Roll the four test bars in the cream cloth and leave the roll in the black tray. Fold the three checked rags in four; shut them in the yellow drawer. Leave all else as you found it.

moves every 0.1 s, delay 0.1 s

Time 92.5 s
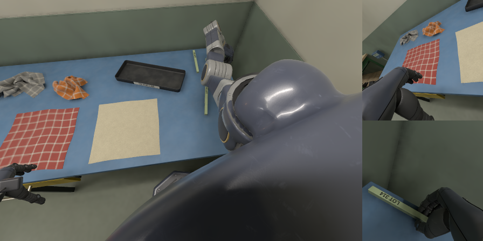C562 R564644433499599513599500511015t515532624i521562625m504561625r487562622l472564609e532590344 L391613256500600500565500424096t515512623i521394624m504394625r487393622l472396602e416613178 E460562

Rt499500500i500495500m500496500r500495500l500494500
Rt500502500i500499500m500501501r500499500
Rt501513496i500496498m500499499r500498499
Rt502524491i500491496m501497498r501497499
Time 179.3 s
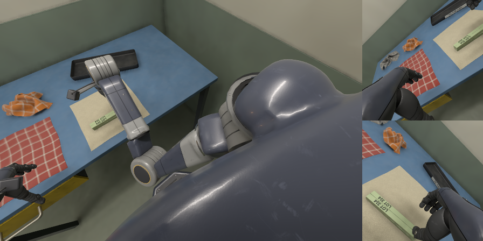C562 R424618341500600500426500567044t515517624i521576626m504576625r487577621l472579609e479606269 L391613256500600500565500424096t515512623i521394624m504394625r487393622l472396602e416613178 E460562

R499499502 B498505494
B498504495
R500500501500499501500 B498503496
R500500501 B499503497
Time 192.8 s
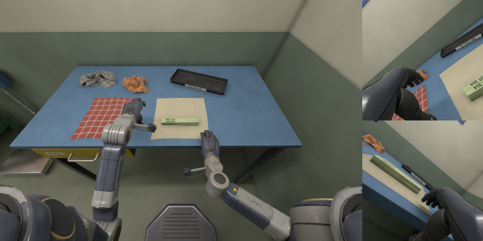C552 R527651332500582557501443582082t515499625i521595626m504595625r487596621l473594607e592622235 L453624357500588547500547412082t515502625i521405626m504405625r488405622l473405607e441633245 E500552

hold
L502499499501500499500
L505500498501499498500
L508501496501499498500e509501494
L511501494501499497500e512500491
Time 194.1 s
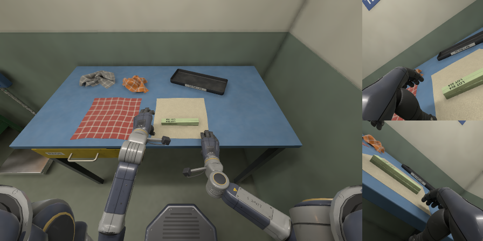C552 R527651332500582557501443582082t515499625i521595626m504595625r487596621l473594607e592622235 L467629346505586551510551414082t515502625i521405626m504405625r488405622l473405607e449632229 E500552

L505508480502501502500e489494477
L504506482502501503500e487493480
L502506483502502503500e485493483
L501504485502502503500e484493485
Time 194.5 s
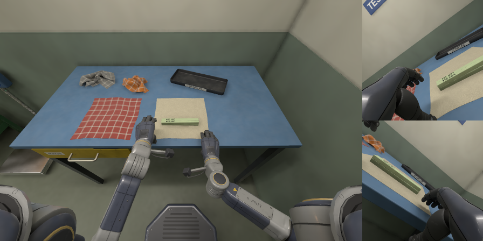C552 R527651332500582557501443582082t515499625i521595626m504595625r487596621l473594607e592622235 L469633338503584554507553416082t515502625i521405626m504405625r488405622l473405607e444629219 E500552

L500502488502502504500e484494489
L499500491503503504500e486495492
L499501493e489496493
L500500495501501501500e493497496
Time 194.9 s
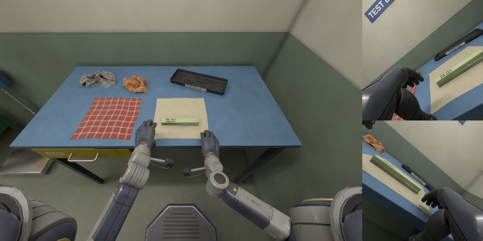C552 R527651332500582557501443582082t515499625i521595626m504595625r487596621l473594607e592622235 L469634334501582557501557418082t515502625i521405626m504405625r488404622l473405607e437626214 E500552

L500500497501501501500e496498498
L500500498
hold
L500499499
hold
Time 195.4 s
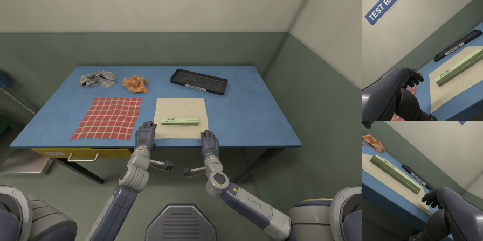C552 R527651332500582557501443582082t515499625i521595626m504595625r487596621l473594607e592622235 L469634333500582558500558418082t515502625i521405626m504405625r488405622l473405607e435626213 E500552

L500504499
L501515499
R500500500501499499500 L501524499
L501525498
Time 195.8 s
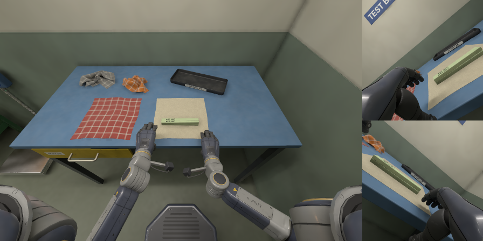C552 R527651332500582557501443582082t515499625i521595626m504595625r487596621l473594607e592622235 L469638333500582558500558418082t515502625i521405626m504405625r488404622l473405607e435625212 E500552

R500501499 L501523498
R500501499 L501520498
R500501500 L501517499
R500501500 L501513499
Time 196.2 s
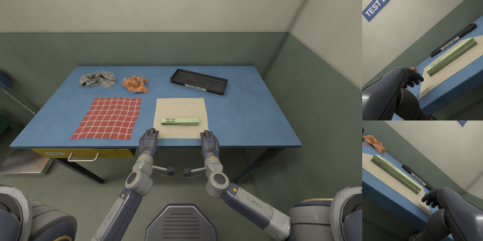C552 R527651332500582558500442582082t515499625i521595626m504595625r487596621l473594607e592622235 L470648332500582558500558418082t515502625i521405626m504405625r488404622l473405607e437624209 E500552

R500501499 L501510499
R500502499 L500508499
R500503499 L499507499
R499504499 L500506499
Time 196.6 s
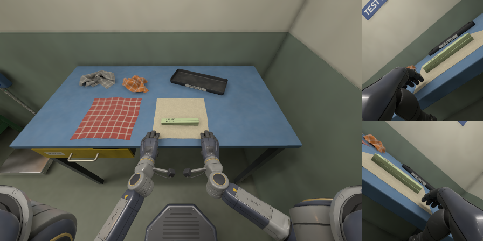C552 R528652332500582558500442582082t515499625i521595626m504595625r487596621l473594607e592622235 L470653332500582558500558418082t515502625i521405626m504405625r488404622l473405607e439624209 E500552

R499504499 L500504499
R500504499
R500504499 L499501499
hold
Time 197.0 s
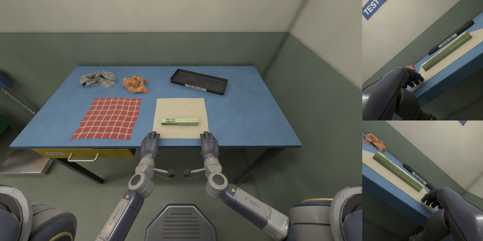C552 R527654332500582558500442582082t515499625i521595626m504595625r487596621l473594607e592622235 L470654332500582558500558418082t515502625i521405625m504405625r488404622l473405607e439624209 E500552

hold
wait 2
R500500498t500501500i500498500m500498500r500498500l499501500e503499503 L500500498t500499500i500503500m500502500r500502500l499500500
R500499496t500503500i500499500m500499500r500495500l500498501 L500500496t500496500m500501500r500505500l499503501
R500499495t500512501i500494501m500496500 L500499495t500485501i500508501m500505500r500505500
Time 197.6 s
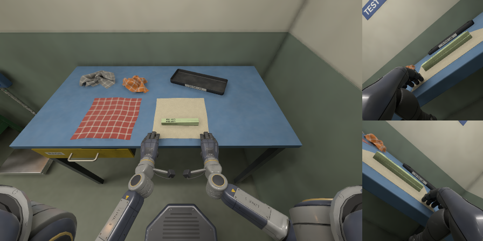C552 R527655332500582558500442582082t515499625i521596626m504596625r487595621l473594607e592622235 L470655332500582558500558418082t515502625i521405625m504405625r488405622l473406607e439624209 E500552

R500499495t500504500i500496500m500495500r500496500 L500499494t500496500i500506500
R500499495m500495500 L500499494t500499499m500505500
R499499494t500500499i500497499m500495500r500497500l500498501 L500499495t500497499i499505500m500502500r500504500l500499500
R499499495i500496500m500495500 L500499495t500500499i500504500m500503500r500503500
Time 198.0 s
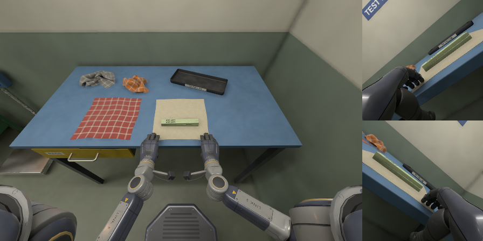C552 R527654330500582558500442582073t515505625i521593626m504592625r487590621l473592608e594621235 L470654330500582558500558418071t515494625i521408625m504408625r488410622l473412609e439623207 E500552

R500499496t500499500i500499500m500499500r500498500l500497501 L500499495t500493500i500506500m500503500r500505500l500502500
R500499497t500508500i500495500m500496500r500496500l500496500 Lt500502500i500503500m500503500r499500500l500499500
Rt500501500i500497500m500497500r500500501l499500500 Lm500503500r500499500
R500500499t500507500i500496500m500498500r500498500l500499500 Li500502500
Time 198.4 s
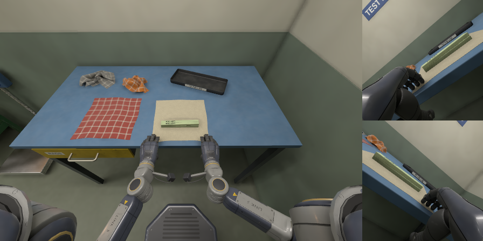C552 R527654328500582558500442582069t515507625i521590625m504590625r487587621l473588609e594621235 L470654328500582558500558418064t515490624i521411625m504411625r488414622l473413610e439622205 E500552

Rt500497500i500498500m500498500r500502500l500502500 Lm500503500
Li500503501
Rt500498500i500496500m500495500r500499500l500499500 Lt500498500i500504500m500505500r500502500l500502500
R500500497t500505500m500499500r500496500l500495500 L499500497t500494500m500501500r500505500l500505500
R500499496t500502500i500496500m500497500r500497500l500498500 L499500496t500496500i500503500m500503500r500503500l500502500
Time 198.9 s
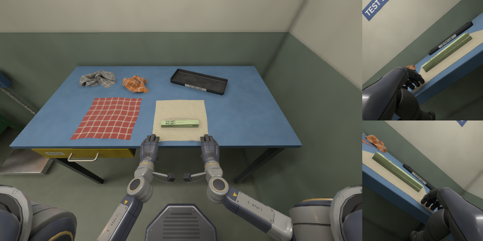C552 R527654328500582558500442582066t515508625i521588625m504589625r487587622l472589609e594620235 L470653329500582558500558418066t515493624i521412625m504412625r488413622l473411609e439622205 E500552

R500499496t500502500i500496500m500495500r500498500l500499500 L500500495t500494500i500504500r500505500l500504500
R500499496t500502500i500494500r500497500l500498500 L500499495t501486499i499509500m500506499
R500499495m500495500 L500499495t500499500i500506500m500505500r500502500l500502500
R499499495t500504500i500494501m500495500r500496500l500496500 L500499496t500501500i500506500m500505500r500502500l500502500
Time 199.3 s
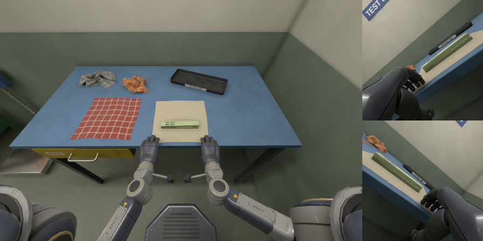C552 R527653327500582558500442582060t515511625i521585625m504586625r487583622l472585609e595620235 L470653327500582558500558418055t515485624i521415625m504414625r488418622l473417609e439621204 E500552

R499498496i500495500m500495500 L499499496m500505500
R500498496t500504500i500495500m500495500r500496500l500496500 L499499495t500497500i500502500m500501500r500503500l500503500
R500499496i500495500m500495500l500498500 L500499495t501485498i500507499m500503499
R500499496i500498500m500498500r500496500l500497500 L500499496t500496500i500505500m500505500r500504500l500504500
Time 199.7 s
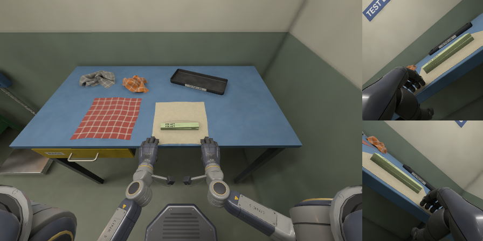C552 R527652325500582558500442582051t515515625i521581625m504582626r487579622l472581609e596619235 L470652325500582558500558418051t515485624i521419625m504418625r488421622l473419609e439620202 E500552

R500499495t500511498i499493499m500496499r500497500l500497500 L500498496i500505500
R500499495t500504500i500495500m500494500r500496500l500496500 L500499496t499503501i500505500m500504500r500505500l500504500
R500498496t500502500i500495500 L500499496m500505500
R500499496i500496500m500495500 L499499495i500505500m500505500
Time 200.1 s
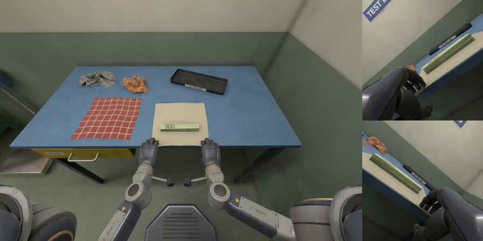C552 R527652323500582558500442582040t515523624i521577625m504578625r487575622l472577609e597619234 L470652324500582558500558418042t515480624i521423625m504422625r488425622l473423609e438619201 E500552

Rt500502500i500498500m500498499r500497500l500497500 Li500501500m500502500r500501500l500502500
Rt501511498i500494499m500496499 L500500499t501491498i499504499m500502499r500502500l500503500
Rt500502500i500498500m500498500r500497500l500497500 Lt500499500i500502500m500504500r499500500l500500499
Rt500507498i499494499m500496499r500497500l500497500 Lt500495500i500503500m500503500r500503500l500502500
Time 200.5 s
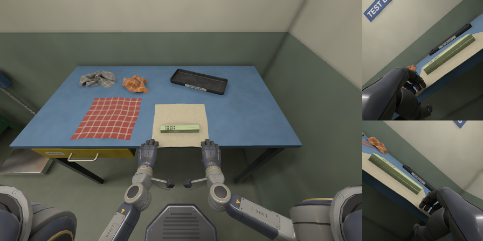C552 R527652323500582558500442582036t515525624i521574625m504576625r487571622l472573609e597618234 L470651323500582558500558418038t515477624i521426625m504424625r488428622l473426609e438619200 E500552

Rt499494501i500499500m500496500r500502500l500502500 Lt500490498i500507499m500504499l500502500
Ri500499500m500496500 Lt500503500i500501500m500503499r500499500l500499500
Ri500499500m500496500 Lm499503500r500497500
hold
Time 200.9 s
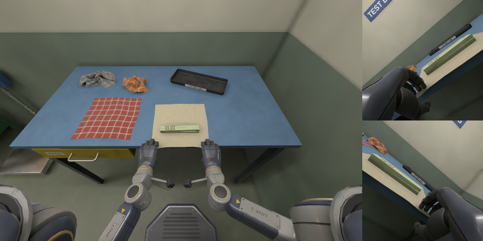C552 R527651323500582558500442582035t515524624i521573625m504575626r487571622l472574609e597618234 L470651323500582558500558418028t515470623i521428625m504427625r488430622l473428609e438619200 E500552

Rt500501500i500497500m500494499r500498500l500498500 Lt500501500i500502500m500504500r500501500l500501500
R499500500t501506499m500497499r500496500l500496500 L499501500t500496500i500502500m500501500r500505500l500504500
R499500501t500504500i500497500m500499499l500497500 L499501501t500498501m500504500r500503500
R500500501t500503500m500498500r500496500l500496500 L499500501t500499500m500502500r500504500l500504500
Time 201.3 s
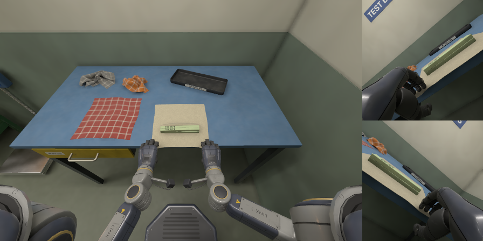C552 R527651323500581558500442581034t515524624i521572625m504574626r487570622l472572609e597618234 L470651323500582558500558418034t515476624i521428625m504427626r488429622l472427609e438619200 E500552

R500499501t501507498i500495499m500497499 L499500501t500493498i500505499m500504499r500503500l500503500
R500498502t501514496i500491498m500494499r500498500 L499499502t500496500i500504500m500506500r500503500
R499498502t501514496i500491498r500498500l501498500 L500498502r500504500l500504500
R499498502t499498502i500497501m500496501r500497500l501497500 L500498501t500500501i500503500m500505500
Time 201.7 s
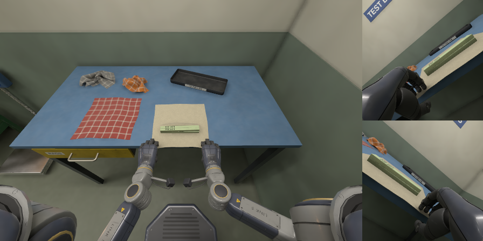C552 R527651323500582558500442582021t516533622i521568625m504570625r487566622l472569609e597619234 L470651324500582558500558418026t515471623i521431625m504430625r488434622l472432609e438619201 E500552

R500498502t499494503i500499501m500497501r500495500l500495500 L500499501t500497500i500504500m500506499r500504500l500505500
R500498501t499494503i500498501m500496501 L500498502t500496500i500504500m500506499r500503500
R500497501t500500501i500495500m500495500r500495500l500495500 L500497502i500504500m500506499r500505500l500505500
R500496502t500503501i500495500m500495500r500496500l500496500 L500497502t500497500i500504500m500505500
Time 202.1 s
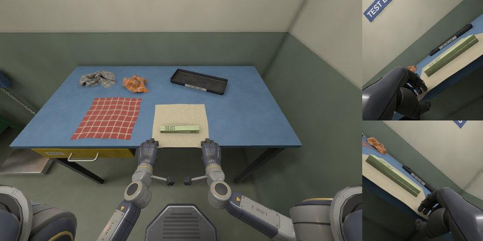C552 R527650324500582558500442582017t515532624i521564625m504565625r487562622l472564609e596619234 L470650324500582558500558418019t515469624i521436625m504435625r488438622l472437609e438620202 E500552

R500496503t500504500i500494500m500494500r500495500l500494500e500500503 L500496502t500496500i500504500m500505500r500505500l500505500
R499496503t500505500i500495500m500495500r500495500l500494500 L500496502i500504500m500505500r500505500l500505500
R500497502t500505500i500494500m500494500r500495500l500494500 L500496502t499496500i500504500m500505500r500505500l500505500
R500498500t500504500i500494500m500494500r500494500l501494500 L499498501t499496500i500505500m500505500r500505500l501505500
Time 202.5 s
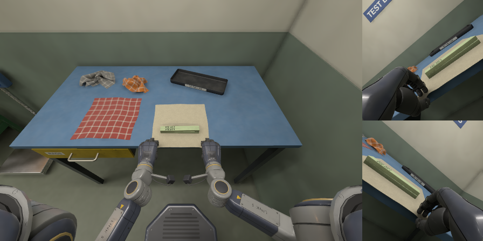C552 R527649325500582557500443582007t515536624i521557626m504559626r487556622l472557610e596619235 L470649325500582558500558418009t516465624i521441625m504441625r488444622l472443609e437620203 E500552

Rt500505500i500494500m500494500r500494500l501494500 Lt500496500i500505500m500505500r500505500l501505500
Rt500505500i500493499m500494500r500494500 Lt500496500i500505500m500505500r500505500l500505500
Rt500506500m500494500 Lt500495500i500505500m500505500r500504500l500504500
Rt500506499m500495499 Lt500495500i500505499m500506499
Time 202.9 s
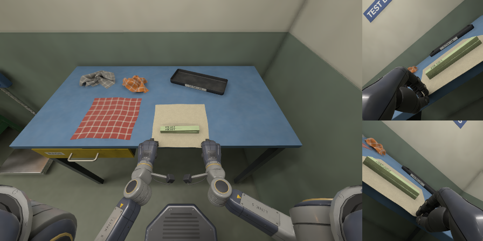C552 R527648326500582558500442582000t515541625i522551626m504551626r487549622l473550610e596619235 L470648326500582558500558418000t515460624i521446626m504447626r487450622l472449609e437621203 E500552

Rt501507497i499496498m500497498 Lt500494500i500506499
Rt502515494i498491497m501495497 Lm500504500
Rt503522491i498487495m501494497 Lt501493497m500502499
Rt503523490i498486494m501494497 Lt502484494i498510496m501506498
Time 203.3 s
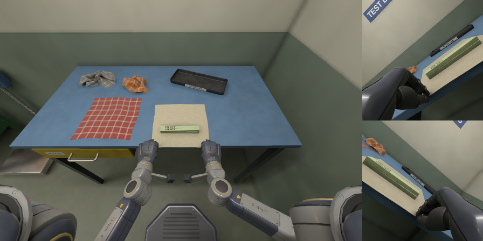C552 R527648326500582558500442582000t514543624i521550625m504548625r487547622l473549610e596619235 L470648326500582558500558418000t514458626i522450626m504452626r488453622l472451609e437621203 E500552

Lt503475490i498514494m501507496
Rt504521491
Lt503477491m501507496
hold
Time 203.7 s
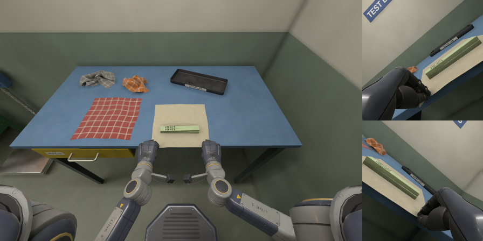C552 R527648326500582558500442582000t513544624i517552626m504549626r487547622l473549610e596619235 L470648326500582558500558418000t515451623i525453625m504453626r488453622l472451609e437621203 E500552

Li494509496
R500499500 L500499500i494510495
R500497501 L500496500i494511495
R499494501 L500494501
R499493501 L500493502
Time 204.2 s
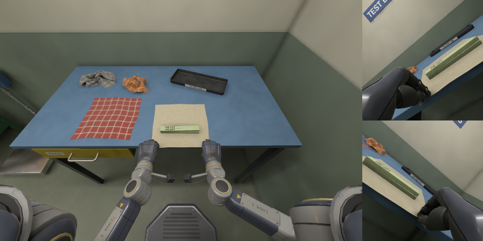C552 R527648326500582558500442582000t513544624i517552626m504549626r487547622l473549610e596619235 L470648326500582557500557418000t515449623i524452625m504453625r488453622l472451609e437621203 E500552

R500494501 L500493501i498514494
R500493501 L500493501t504483492
R500493501l500499500 L500494501
R500494501 L500494501t504507501i503498500m501499499r500497500l500496500
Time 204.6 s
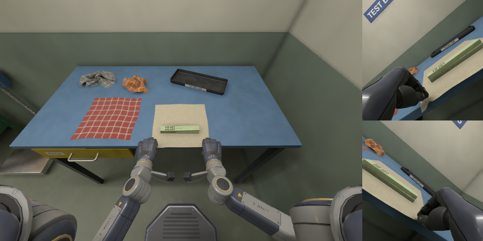C552 R527645327500582558500442582000t513544624i517552626m504549626r487547622l473549610e595620234 L470645327500582558500558418000t511450623i518452625m503451626r488453622l472451609e436621205 E500552

R500494501 L500494501
L499496501r500497500
R499498500 Lt503497499i499504499m501502499
Lt501503501i500500501m500500501
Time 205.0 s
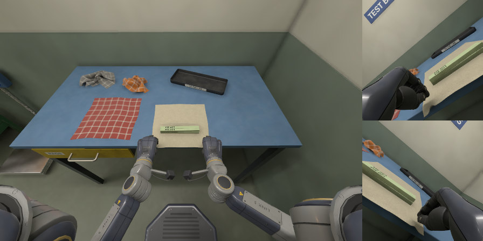C552 R527643327500582557500443582000t513544624i517552626m504549626r487547622l473549610e595620234 L470643328500582557500558418000t513450622i522451624m504450625r488450622l472448609e436622206 E500552

Lt501504501i501499501
Rt502500500i504499500m500502500r500504500l500504500 L500500499t500506501i501498501m499499501
Rt502499500m499502500 Lt499508501i501497501m499498501
Ri503500500m499502500 Lt499507501i501497501
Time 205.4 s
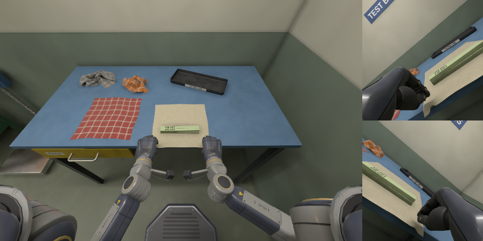C552 R527643327500582558500442582000t513544624i518552626m504549626r487548622l473549610e595620234 L470643328500582558500558418000t513451622i523451625m503451625r488449622l472447609e436622206 E500552

Rt501501499i501499499 Lt499506500
Rt501502499i500498499 Lt499504500i501497501
Rt501503498m500499499 Li502497501
Rt501504498i500497499m501499499 Lt498504500
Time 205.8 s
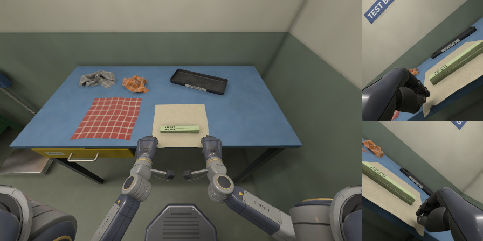C552 R527643327500582558500442582000t514543624i521552626m503551625r487551622l473552610e595620234 L470643328500582558500558418000t513452620i524452625m503451625r488449622l472447609e436622206 E500552

R500500499t501504499 L500499499i502496501m498497501
R499500496502499500500t501501500i500499500m500501500r500502500l500502500 L501499496502501500500t497507501i502493502m499495502r500498500l500498500
R498499494504498500500t501495500i500504500m500504500r500505500l500505500 L502499494503502500500t497512502i501492502m499492502r500495500l500494500
R497499493504498500500t501491500i500509500m500508500r500507499l501506500 L503499493503502500500t498514502i502488503m500491501l500493500
R497500494503498500500t501494500i500505500m500505500r500505500l500505500 L504499493504502500500t500510501i499491501r500496500l500493500e500494491
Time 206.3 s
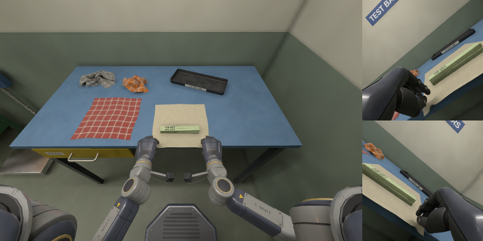C552 R527642326499580561498439580000t515541624i522554626m504553625r487554622l473556610e596619234 L470642326501580560498560420001t511461621i525445627m502445627r487446622l472444609e436621204 E500552

R497500495503497500500t500492501i499507500m500507500r500507500l500508500 L503500494504502499500t502507501i500493500m500493499r500493500l500493500e502494491
R497500495504497500500i499505500m500505500r500506500l500506500 L503500495504502499500t502504501i499493500m501495499r500493500
R497500496504498500500t500494500i500506499m500506500r500506500l500506500 L503500496504502500500t502504501i499496498m501495499r500493500l500495500
R497500496504498501500t500496500m500504500r500504500l500504500 L503500496504503500500t501502501i499494499m501497500
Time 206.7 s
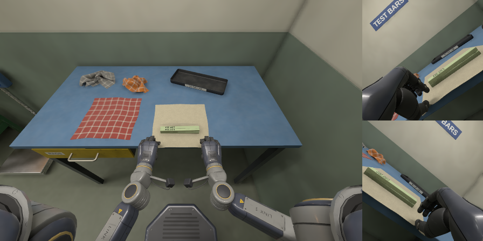C552 R525642324497576565495435576015t515532624i521562626m504561625r487562621l473564610e598617234 L472642324504576564496565424017t512470622i524439628m502437626r487438622l472436609e437618200 E500552

R497500496504498501500t500496500i500504500m500505500r500505500l500505500 L502500496504503500500t501503501i499494498m501496500r500495500l500496500
R497500497504498500500t500496500i500504500m500505500r500505500l500505500 L502501497503502500500t501503501i499494499m501496500r500496500l500496500
R497500498503498500500t500496500i500504500m500505500r500504500l500505500 L503501498503502499500t501504501i499495499m501496500r500495500l500495500e494499500
R497501499503498500500t500495500i500504500m500504500r500504500l500504500 L503500498504502499500t501504501i499496500m500496500r500496500l500495500
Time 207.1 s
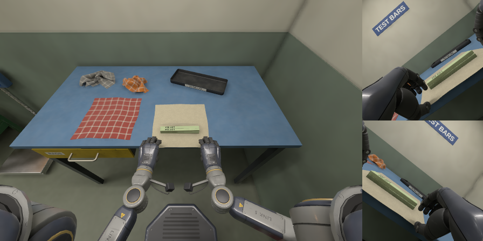C552 R524642323494572569494431572026t515527624i521567625m504567625r487568621l473570610e600616235 L473642323506573568493568427027t514474624i522433626m504432626r487433622l472431609e438617198 E500552

R497502499504498500500t500496500i500504500m500504500r500504500l500504500 L503501499504502500500t501504501i499496500m500497500r500496500l500496500
R497503500504497500500t500495500i500505500m500504500r500505500l500504500 L502503500504502500500t501504500i499496499m500497499r500496500l500496500
R497504501504497500500t500496500m500504500l500504500e502499506 L503505501504502499500t501504500i499496500m500496500r500496500l500496500
R496506501504498501500t500495500i500504500m500504500r500504500l500504500e501501507 L503506502504502499500i500497500
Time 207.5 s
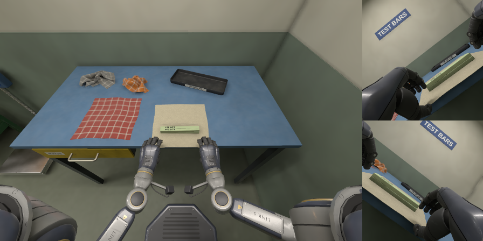C552 R523643323491568573491427568036t515522624i521573625m504573625r487573622l473575610e601616236 L475643323509569572491573432036t515479624i521428625m504428625r487427622l472425609e431617200 E500552

R496508502503498501500i500503500m500504500r500503500l500504500 L503507502504502499500t500504500i500496500m500496500r500496500l500496500
R496509503503498501500t500495500i500504500m500504500r500504500l500504500 L503508502504502499500t500504500i500496500m500496500r500496500l500496500
R497509502504498500500i500504500m500504500r500504500l500504500 L503510502503502499500t500505500i500496500m500496500r500495500l500496500
R497510502504498500500t501495500i500504500m500504500r500504500l500504499 L503510502503503500500i500497500m500497500l501497500
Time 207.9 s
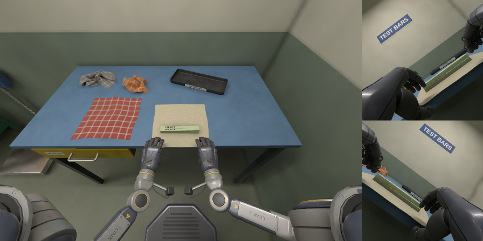C552 R521647325488564576490423563046t514516624i521577625m504578625r487578622l473580610e600616238 L477647324512564576490577437046t515483624i521423626m504423625r487422622l472420609e425619205 E500552

R497510502504498501500i500504500m500504500r500504500l500504499 L502510502504503500500t500504500i500496500m500496500r500496500l501496500
R497509502504497501500t500496500i500504500m500504500r500504500l500504500 L501510502504502499500t500503500i500496500m500496500r500497500
R498508502504497501500t500496500i500504500m500503500r500504500l500502500 L501509501504502499500t500505500i500495500m500495500r500496500l500496500
R500508501503498500500l500502500 L501508501503502500500r500497500
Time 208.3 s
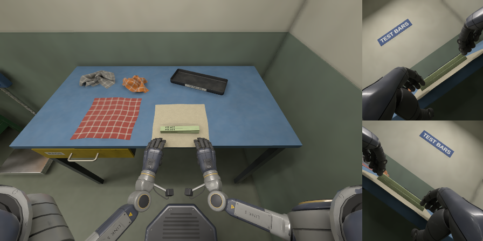C552 R520651326484559579488419558056t515512624i521582625m504583625r487583622l472586609e599617240 L478651326516559579489580442055t515488624i521418626m504418625r487418622l473416609e420620211 E500552

R500508500502499500500 L500507501502501500500
R500507500 L500506500
R500506500 L500506499
R500505500 L500506500
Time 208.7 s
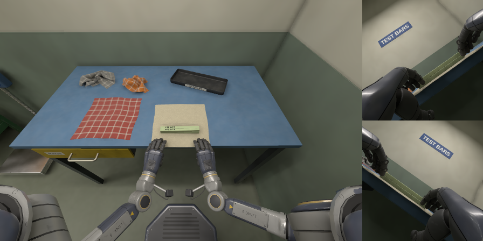C552 R520654326483557580488418556059t515509624i521584625m504584625r487585622l472587609e598618241 L478654326517557580488582444061t515491625i521415626m504415625r487416622l473413609e419621214 E500552

R500504500 L500505500
R500503500t500501500i500499500m500499500r500499500l500498500 L500503500t500498500r500501500l500501500
R500502499 L500502499t501493500i500503500m500502500r500505500l500505500
R500501498t500502500i499499500m501500500r500496500l500497500 L500501498t500497500m500504500r500502500l500503500
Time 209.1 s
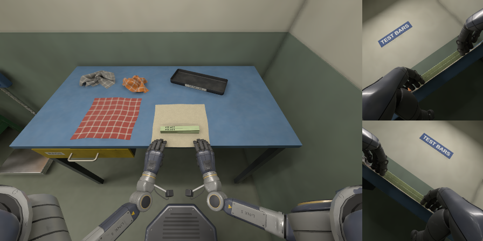C552 R520656327483557581488418556060t515510624i521585625m504585625r487584622l472586609e598619242 L478656327517557580488582444061t515490624i521414626m504415625r487416622l473414609e419621215 E500552

R500501497t500507500i499496500m500498500r500495500l500496500 L500501497i500504500r500501500l500501500
R500500496t500509500i500495500m500497500 L500501496t500498500i500501500m500501500r500503500l500501500
R500500495t500509500i500494500m500496500r500496500l500498500 L500500495t500490499i500505500m501503500
R500499494t500508499i500493500m500495500r500495500l500497500 L500499494t501487498i500507499m501504499
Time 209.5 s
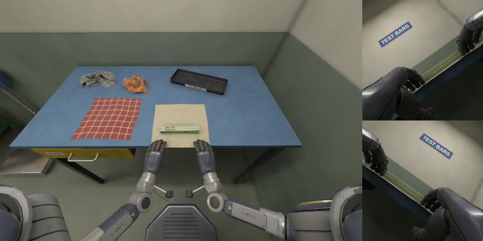C552 R520656326483557581488418555052t515517624i521584625m504584625r487581622l472581609e598618242 L478656326517557580488582444056t515486625i521415626m504415626r487418622l473417609e418621215 E500552

R500499494i500493500r500495500l500496500 L500498494t501481497i500511499m500507499r500504500l500502500e501497494
R500499494i500493500m500495500r500495500l500496500 L500498494t500506501i500503500m500504500r500502500l500501500
R500499495t500493501i500497500r501500500l500502500 Li500503500m500503500
R500500498i500497500
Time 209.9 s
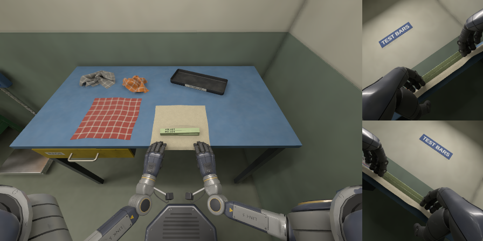C552 R520655324483557581488418555042t515523623i521579625m504580625r487577622l472577609e599618241 L478655324517557580488582444041t516476624i521420625m504420625r487421622l472419609e418620213 E500552

Rm500497500 Lm500503500
Rr500501500 Li499503500
hold
Li500503500m500503500
Ri500497500m501497499 L500501499i500504500
L500500499m500503500
R500498500 L500498499
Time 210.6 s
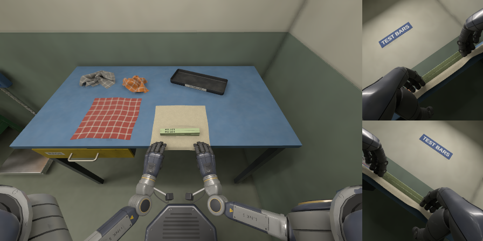C552 R520655324483557581488418556048t515516624i521579626m504579626r488579622l472581609e599618241 L478655324517557580488582444049t515484625i521421625m504421626r487421622l472419609e418620213 E500552

R500496500t500501500i500498500m500498500r500497500l500497500 L500497500t500499500i500502500r500503500l500503500
R500497502t500506500i500497500r500494500l500494500 L500497503t500494499i500503499m500502499r500506500l500506500
R500497505t500511499i500496500m499498500 L500497505t500499500i500501500r500503500l500503500
R499497506t500504500r500495500l500495500 L500497506t500494499i500503499m500502499r500505500l500505500
